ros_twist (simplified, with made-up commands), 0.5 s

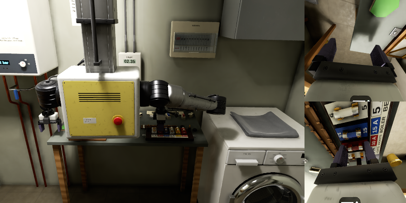R 336 -286 56, 0 0 -100, -100 5 0, 46. L 327 394 55, 0 0 -100, 0 -100 0, 94. Base. Camera -829 -147 698, 93 -7 -37, -6 -100 2

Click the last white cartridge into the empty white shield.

right_twist: {linear: {x: 0.038, y: 0.062, z: 0.088}, angular: {x: 0.00, y: 0.00, z: 0.03}}
right_gripper: {position: 0.049}
left_twist: {linear: {x: 0.000, y: 0.000, z: 0.000}, angular: {x: 0.00, y: 0.00, z: 0.00}}
left_gripper: {position: 0.094}
cmd_vel: {linear: {x: 0.000, y: 0.000}, angular: {z: 0.000}}
